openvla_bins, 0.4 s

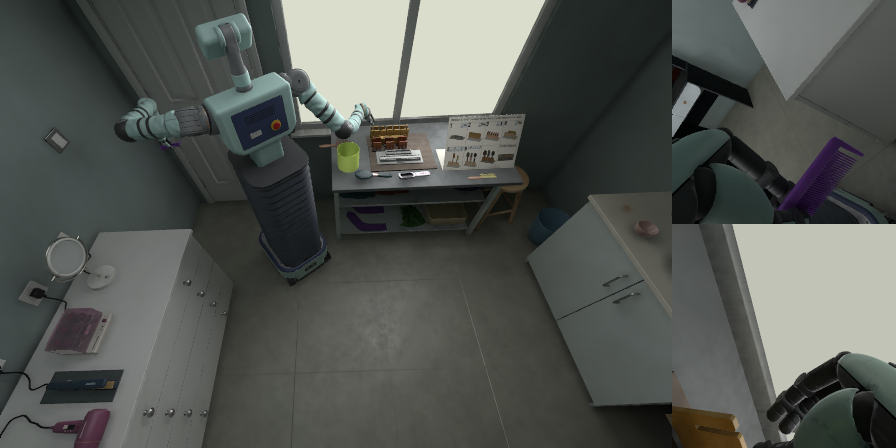R 230 -645 1774, 58 43 69, -5 -83 56, 18, tips 13 24 105, 18 54 106, 3 55 105. L -881 -417 1499, 19 38 90, -26 -87 42, 0, tips 13 -31 104, 18 -41 105, 3 -42 105. Base. Camera 1996, -4 -57 -82

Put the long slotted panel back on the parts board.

126 127 128 126 128 127 62 128 126 128 127 130 128 128 130 128 128 128 128 128 128 128 0 128 128 128 128 128 128 128 128 128 128 128 128
